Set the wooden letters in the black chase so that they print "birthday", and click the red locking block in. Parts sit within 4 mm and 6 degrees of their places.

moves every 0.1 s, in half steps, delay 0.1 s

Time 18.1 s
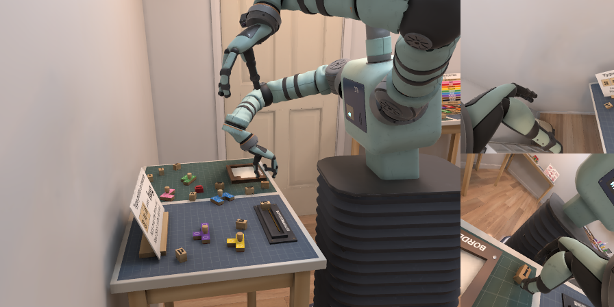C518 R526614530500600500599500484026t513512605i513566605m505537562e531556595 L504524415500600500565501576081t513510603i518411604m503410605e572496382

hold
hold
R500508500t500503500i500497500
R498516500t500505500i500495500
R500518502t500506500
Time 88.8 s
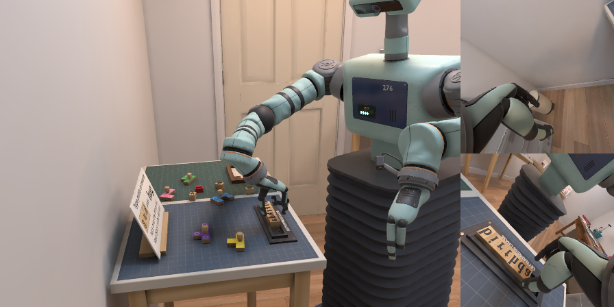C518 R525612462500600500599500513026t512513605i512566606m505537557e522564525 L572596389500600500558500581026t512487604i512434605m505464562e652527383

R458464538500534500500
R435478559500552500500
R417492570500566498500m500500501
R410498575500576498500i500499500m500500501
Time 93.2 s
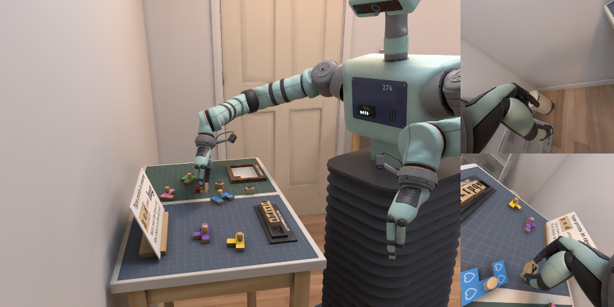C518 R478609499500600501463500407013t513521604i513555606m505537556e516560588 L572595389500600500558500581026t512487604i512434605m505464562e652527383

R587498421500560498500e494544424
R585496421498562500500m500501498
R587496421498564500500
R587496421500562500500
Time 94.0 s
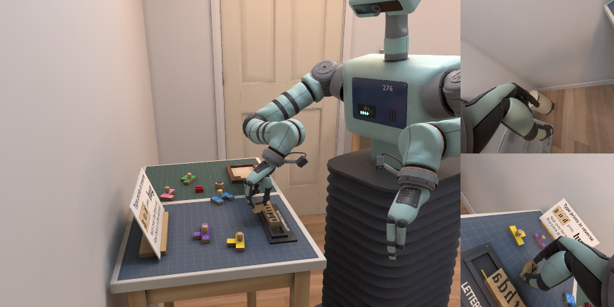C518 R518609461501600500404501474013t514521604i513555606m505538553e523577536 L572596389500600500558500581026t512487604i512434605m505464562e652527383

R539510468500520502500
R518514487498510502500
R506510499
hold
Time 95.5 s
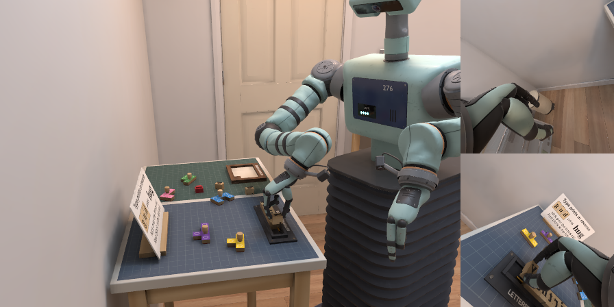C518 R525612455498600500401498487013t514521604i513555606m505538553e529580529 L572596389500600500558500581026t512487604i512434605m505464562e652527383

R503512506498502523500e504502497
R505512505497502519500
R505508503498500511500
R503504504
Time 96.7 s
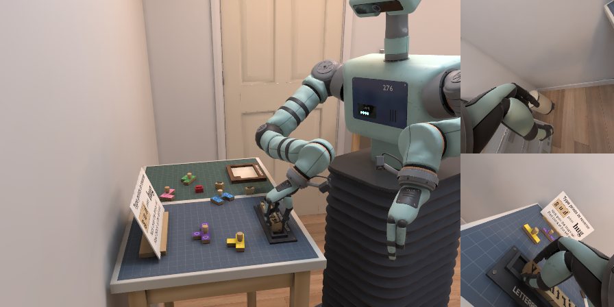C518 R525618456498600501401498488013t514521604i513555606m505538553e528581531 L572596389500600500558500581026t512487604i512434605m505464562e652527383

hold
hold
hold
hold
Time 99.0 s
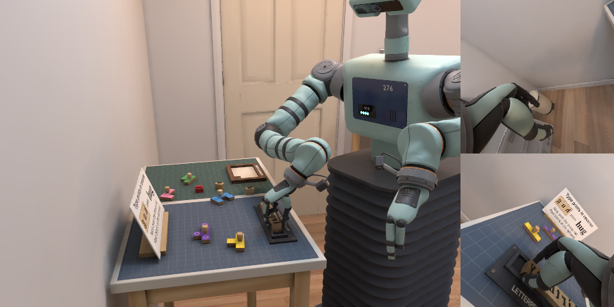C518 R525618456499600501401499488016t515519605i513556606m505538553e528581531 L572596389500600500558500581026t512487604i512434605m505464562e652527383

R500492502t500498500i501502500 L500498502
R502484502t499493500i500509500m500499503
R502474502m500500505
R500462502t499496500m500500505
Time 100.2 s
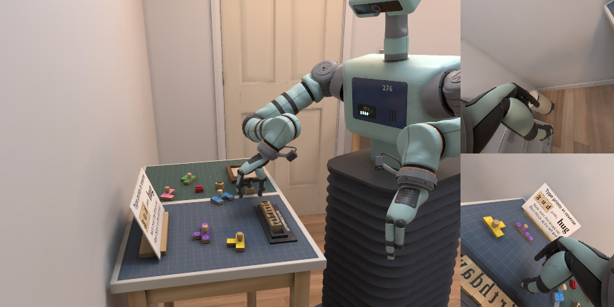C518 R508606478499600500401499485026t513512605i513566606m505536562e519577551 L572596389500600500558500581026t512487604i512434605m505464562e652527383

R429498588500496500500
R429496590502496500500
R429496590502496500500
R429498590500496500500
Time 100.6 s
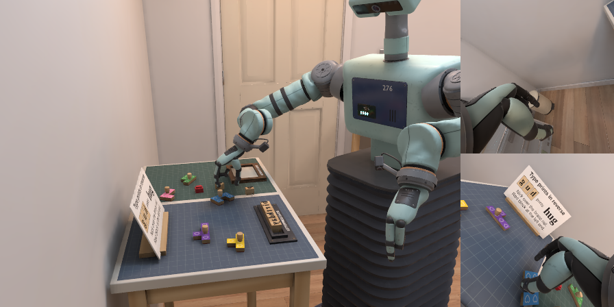C518 R492606498499600501402500481026t513512605i513566606m505536562e517572574 L572596389500600500558500581026t512487604i512434605m505464562e652527383

R429498590500496500500
R429498590500496500500
R432504586500496500500
R447522567
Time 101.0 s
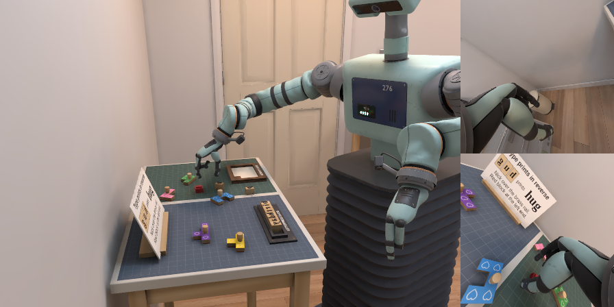C518 R476606518500600501402500478026t513512605i513566606m505536562e520565593 L572596389500600500558500581026t512487604i512434605m505464562e652527383

R464538545500498500500
R482538524
R495528507
R502514502
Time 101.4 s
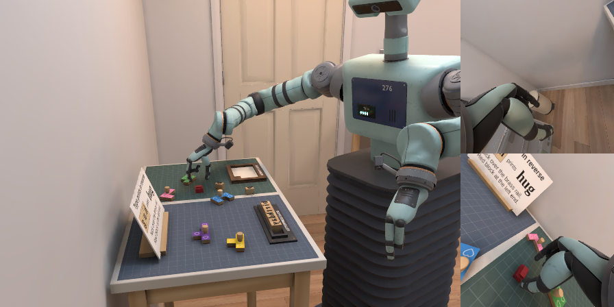C518 R469614526500600501403501477026t513512605i513566606m505536562e524565599 L572596389500600500558500581026t512487604i512434605m505464562e652527383

hold
hold
hold
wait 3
R502498498
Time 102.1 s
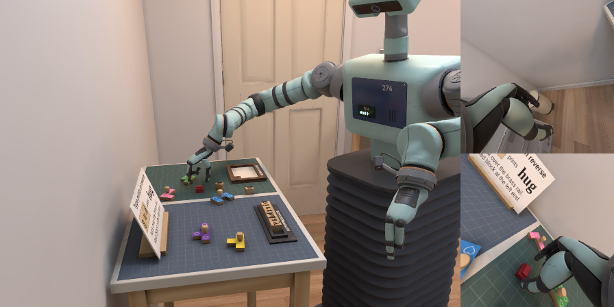C518 R469615526500600501403500477026t513512605i513566606m505536562e524566599 L572596389500600500558500581026t512487604i512434605m505464562e652527383

hold
R502496500
hold
hold
R502506502t500503500i500496500
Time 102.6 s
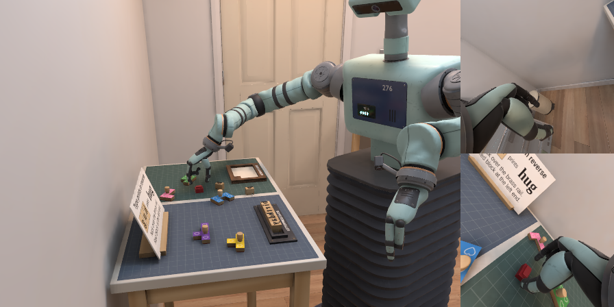C518 R469615526500600501403500477026t513512605i513566606m505536562e524566599 L572596389500600500558500581026t512487604i512434605m505464562e652527383

R501516504t500505500i500494500
R501518504t500505500i500493500
R500518502t500505500i500493500
R502514502t499505500i500493500
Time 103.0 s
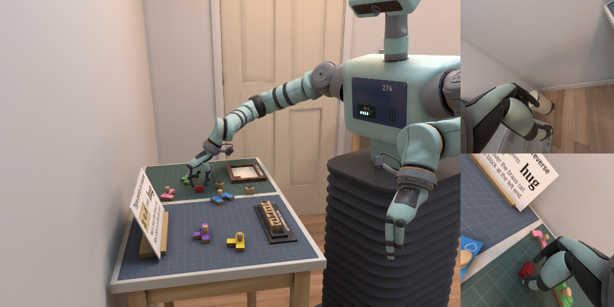C518 R469619526500600501403500477019t513517605i513560606m505536562e525568599 L572596389500600500558500581026t512487604i512434605m505464562e652527383

R502506502t499505500i500493500
Rt500505500
R502500502t501504499i501494498
Rt501509497i502489496m500500498
R502496502t501514496i503484495m500500497
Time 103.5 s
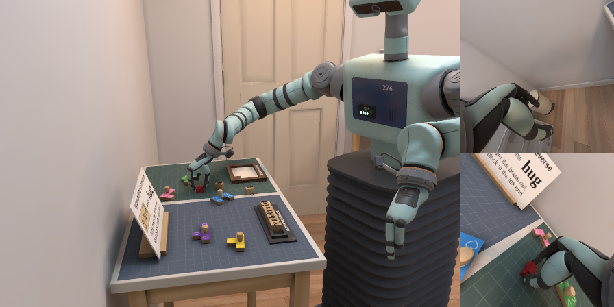C518 R469621526500600501403500477014t513520605i512555606m505536562e525569598 L572596389500600500558500581026t512487604i512434605m505464562e652527383

R502480500t501515496i502485495e494486501
R504462497m500500497
R515448483498502500500m500500497
R532442462
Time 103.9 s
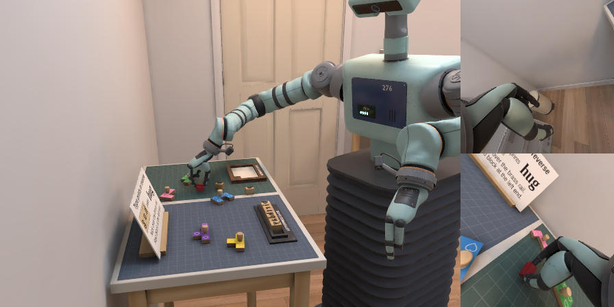C518 R469617526500600501403500477011t513521604i513552605m505537559e524566599 L571596389500600500558500581026t512487604i512434605m505464562e652527383

R551460436500502500500m500500497
R568484414502502500500
R573496407500504500500
R573498407500504500500m500500498
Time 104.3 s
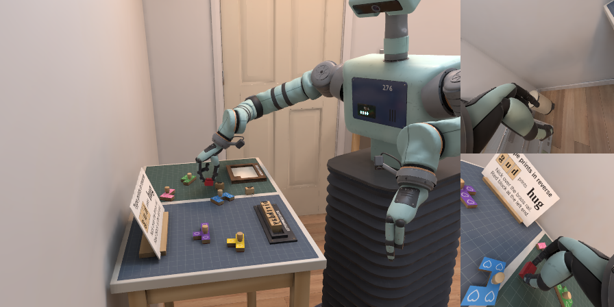C518 R479609512500600500402500478011t513521604i513552605m506537555e520568590 L572596389500600500558500581026t512487604i512434605m505464562e652527383

R573498409
R573496409500502500500
R573496409500504498500m500501499
R573498409500504498500e507520395
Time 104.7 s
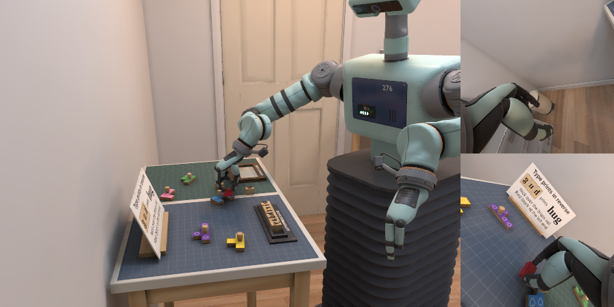C518 R495609491500600500402500481011t513521604i513552605m506537554e518576570 L572596389500600500558500581026t512487604i512434605m505464562e652527383

R573498409500504500500e516514396
R573496409498504500500e525514394
R573496411498504500500e532510397
R570496414
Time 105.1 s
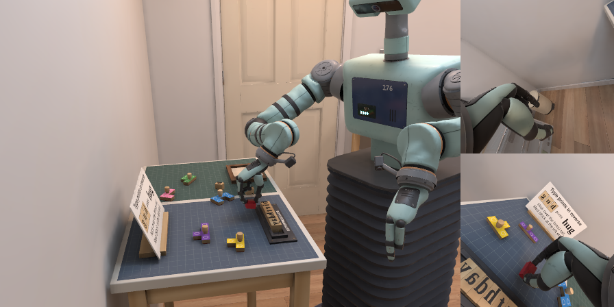C518 R511609470500600500401500484012t513521604i513552605m506538553e522580547 L572596389500600500558500581026t512487604i512434605m505464562e652527383

R561498424
R552502438498502500500
R534510463
R516514485
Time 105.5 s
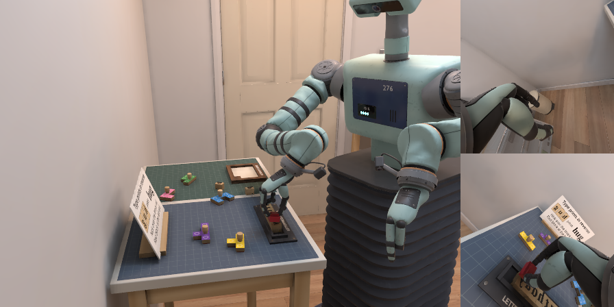C518 R524610452500600500401500486012t513521604i513552605m506538553e530581527 L572596389500600500558500581026t512487604i512434605m505464562e652527383

R506508497
hold
hold
hold
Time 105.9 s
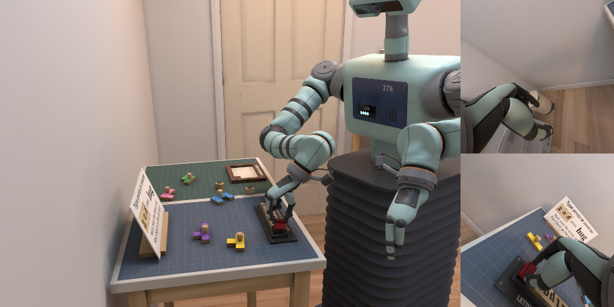C518 R526613450500600500401500486012t513521604i513552605m506538553e532581525 L572596389500600500558500581026t512487604i512434605m505464562e652527383

hold
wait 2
R501496506
hold
R501498504
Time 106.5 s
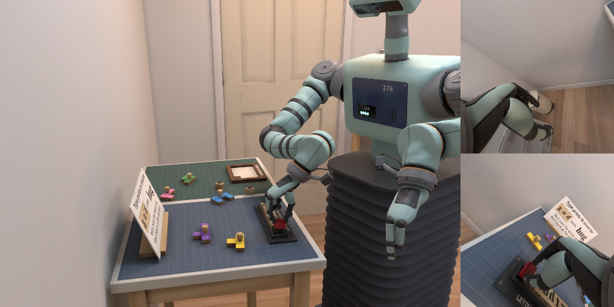C518 R526612450500600500401500486012t513521604i513552605m506538553e532581526 L572596389500600500558500581026t512487604i512434605m505464562e652527383

hold
hold
R496492501503500483500e487480496
R490488500504500469500e473462497
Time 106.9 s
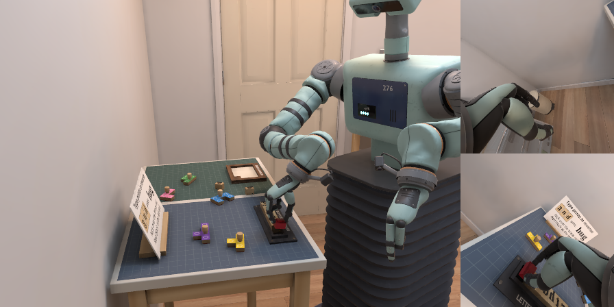C518 R526613450502600500401502486012t513521604i513552605m506538553e532581526 L572596389500600500558500581026t512487604i512434605m505464562e652527383

R492488501502500477500e479470498
R498492502501500492500
hold
hold
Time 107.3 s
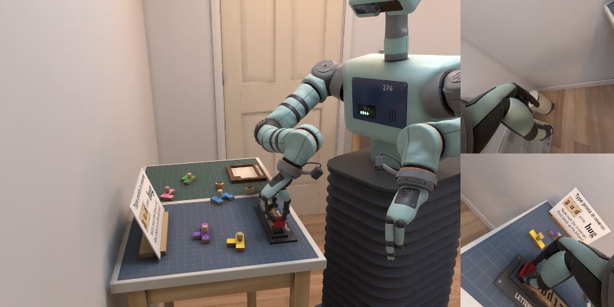C518 R525611450515599502402515486012t513521604i513552605m506538553e528576525 L572596389500600500558500581026t512487604i512434605m505464562e652527383

hold
hold
R503504504498500511500
R503510504497500519500
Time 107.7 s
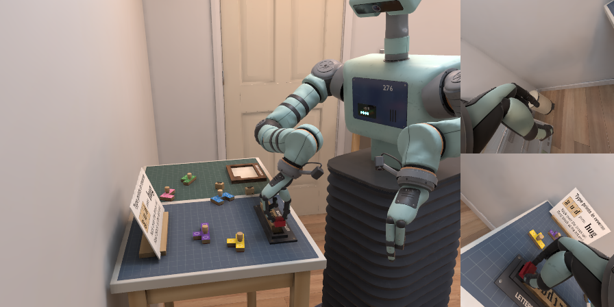C518 R525611450514599502402514486012t513521604i513552605m506538553e528576525 L572596389500600500558500581026t512487604i512434605m505464562e652527383

R505512505498500521500
R505510507497500519500
R504506509
R502502510
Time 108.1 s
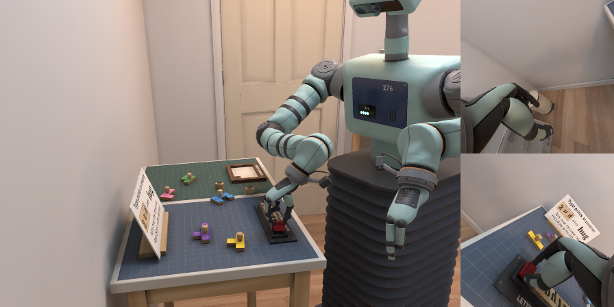C518 R526615451500600500401500486012t513521604i513552605m506538553e529578526 L572596389500600500558500581026t512487604i512434605m505464562e652527383

R501502508
R501502504
R503502504
R505502503
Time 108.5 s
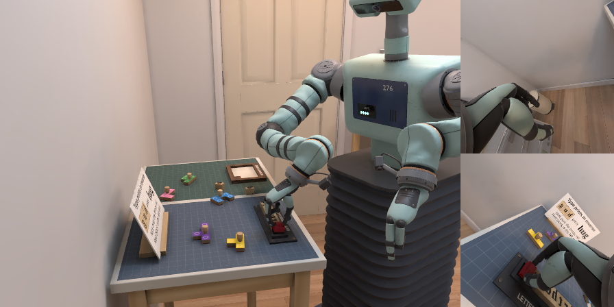C518 R526616451500600500401500486012t513521604i513552605m506538553e529579527 L572596389500600500558500581026t512487604i512434605m505464562e652527383

R502502502501500496500
R498502502502500487500
R494504501503500481500
R492506501502500477500
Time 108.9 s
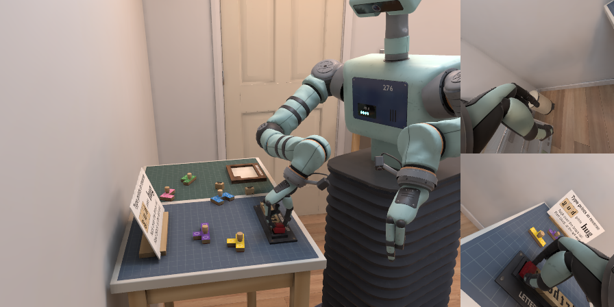C518 R526617451506600501401506486011t513521604i513553605m506538553e529579527 L572596389500600500558500581026t512487604i512434605m505464562e652527383

hold
R500500502499500496500
hold
hold
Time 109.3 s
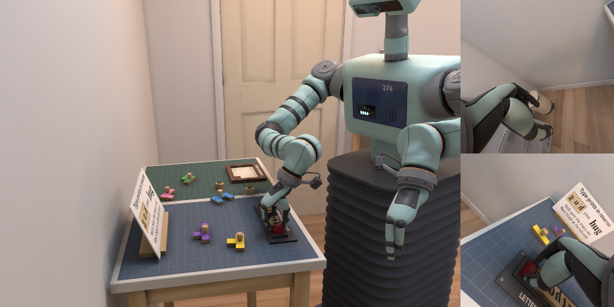C518 R525618451515599502402515486011t513521604i513553605m506538553e529579527 L572596389500600500558500581026t512487604i512434605m505464562e652527383

R503494504500500500500t501510497i501490497
Rt500503499i500497499
R500492502t500499500i500501500
R500490502t500498500i500501500
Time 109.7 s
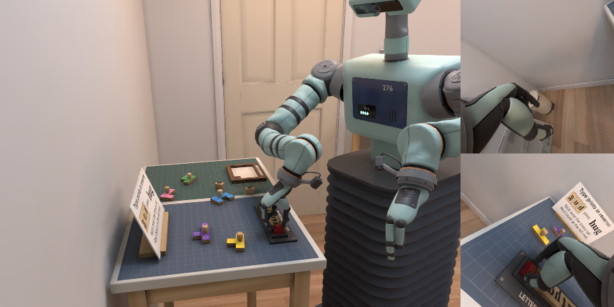C518 R525618451515599502402515486012t513521604i513554605m506538553e529578527 L572596389500600500558500581026t512487604i512434605m505464562e652527383

R501486504t500498500i500501500
R501484504t500498500i500502500
R494486501499500508500t500495500i500507500m500500501
R486490501499500516500t500496500m500499505
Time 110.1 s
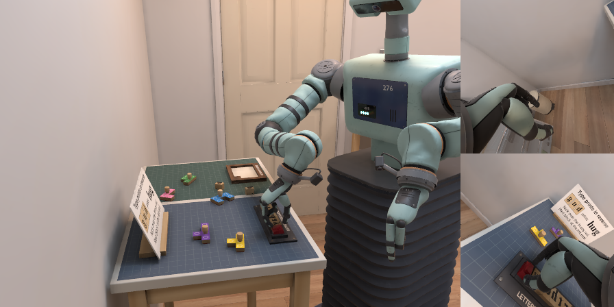C518 R525615451512599502402512486017t513518604i513557605m506538553e528577527 L572596389500600500558500581026t512487604i512434605m505464562e652527383

R484494501497500519500t500498500m500500505
R486496501497500517500m500500505
R490498500498500511500i500501500m500500505
R494500501499500504500
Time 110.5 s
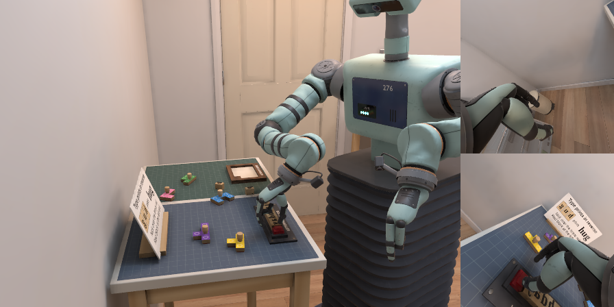C518 R521615451501600501401501486021t513516604i513562605m506537559e528577527 L572596389500600500558500581026t512487604i512434605m505464562e652527383

hold
Rm500500501
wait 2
R501500504
R501506504
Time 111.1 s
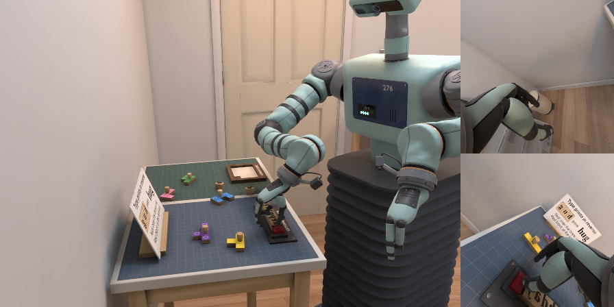C518 R521615450500600500401500486021t513516604i513563605m506537562e528577527 L572596389500600500558500581026t512487604i512434605m505464562e652527383

R500510502
R500510502
R503516504
R500520502t501501501
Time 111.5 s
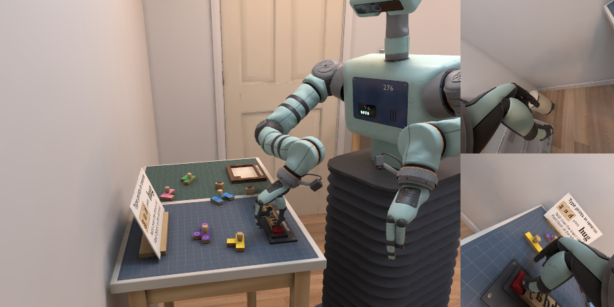C518 R521616450500600500401500486021t512516604i513563605m506537562e528577527 L572595389500600500558500581026t512487604i512434605m505464562e652527383

R498524502
R499526504
R499526504
R498528502
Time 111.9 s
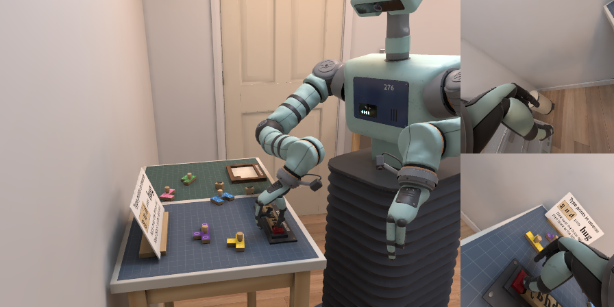C518 R521616450502600500401502486020t512517604i513563605m506537562e528577527 L572596389500600500558500581026t512487604i512434605m505464562e652527383

Rt502499502
hold
Rt503499502
hold
Rt504499502
R498494500501500504500t504492502i500506500
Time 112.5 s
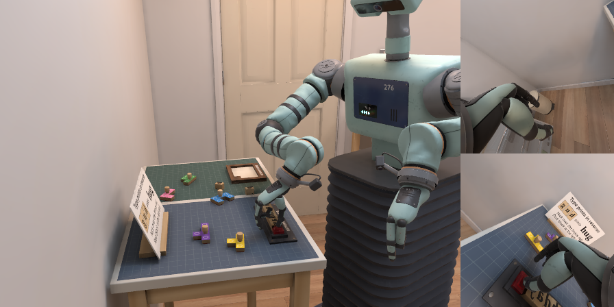C518 R521616450502600500401502486020t511517604i513563605m506537562e528577527 L572596389500600500558500581026t512487604i512434605m505464562e652528383

R501482504501502506500t504485501i500511500
R501466504t502484499i500512500
R503448508t499492499
R503434518t498498499
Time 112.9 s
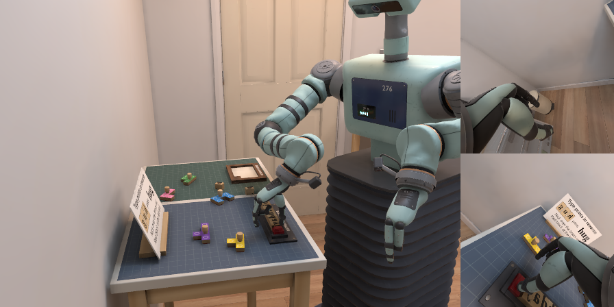C518 R520613450501600500401501487037t515505606i512572606m506537562e528577527 L571596388500600500558500581026t512487604i512434605m505464562e652527383

R498422535501500504500e482480511
R491426548e466466525
R488438557500500502500e450446538 L498498502
R488454557e448434540
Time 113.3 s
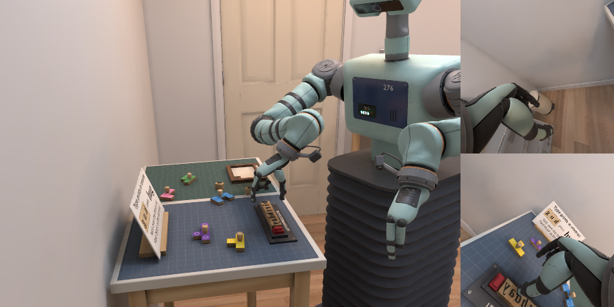C518 R520598457498600500401498486041t513503605i512575605m506537562e523573530 L572595389500600500558500581026t512487604i512434605m505464562e652527383

R492468546502500500500e459438534
R497480529e475458521
R498490513502500500500
hold
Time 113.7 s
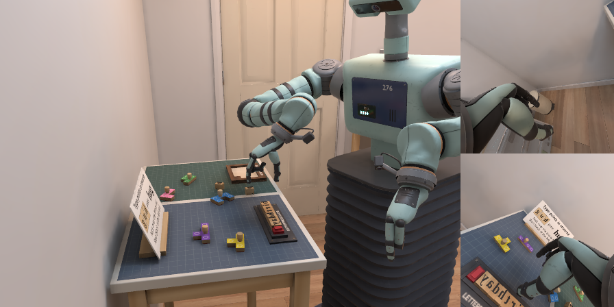C518 R518591466498600500401498486041t513503605i512575605m506537562e514560538 L572595389500600500558500581026t512487604i512434605m505464562e652527383

hold
hold
hold
hold
R503496504
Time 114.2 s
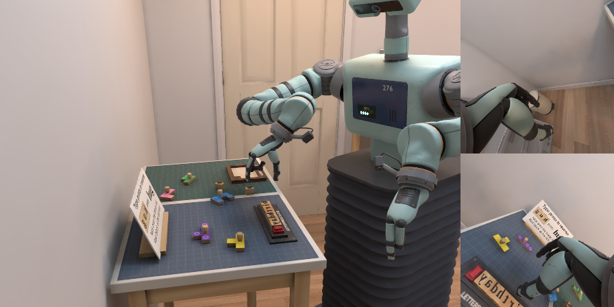C518 R517591466498600501401498486041t513503605i512575605m506537562e514560538 L572596389500600500558500581026t512487604i512434605m505464562e652527383

hold
hold
hold
hold
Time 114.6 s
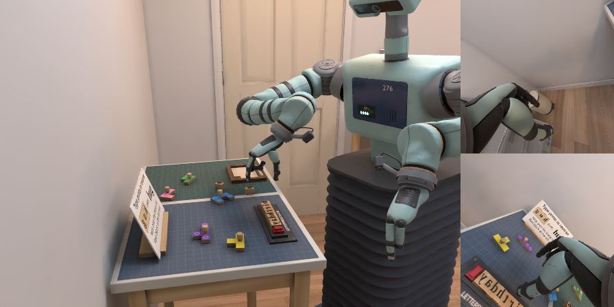C518 R517590466498600501401498486041t513503605i512575605m506537562e514559538 L572596389500600500558500581026t512487604i512434605m505464562e652527383

hold
hold
hold
hold
